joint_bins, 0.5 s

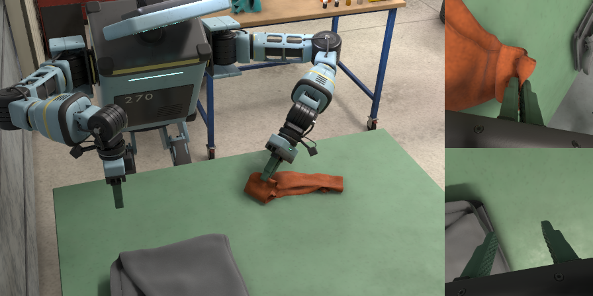R joints 133 33 -89 83 95 -95 -36, 598 -194 164, 9 -1 -100, -99 6 -9, 61. L joints 130 71 -113 115 110 -32 59, 518 239 54, 36 -64 -68, 33 -60 73, 4. Torso joints 351. Base. Camera 1702 -267 1091, -77 24 -59, 30 95 0

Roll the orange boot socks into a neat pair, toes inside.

128 128 128 128 128 128 128 141 122 130 129 128 133 135 118 10 128 128 128 128
